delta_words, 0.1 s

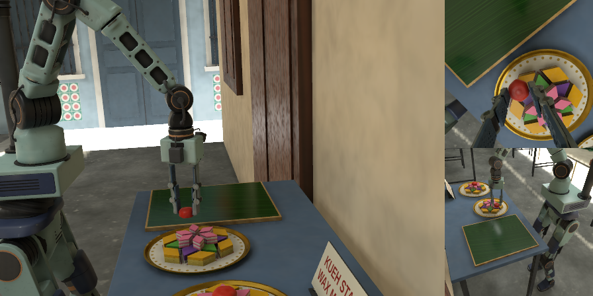R -116 431 1164, 0 100 0, 95 1 -30, 39. Base. Camera 524, -1 24 97, 100 5 0

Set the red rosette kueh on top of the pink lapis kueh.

R right 17 down 1 near 46 tipaway 0 close 1 B500500500
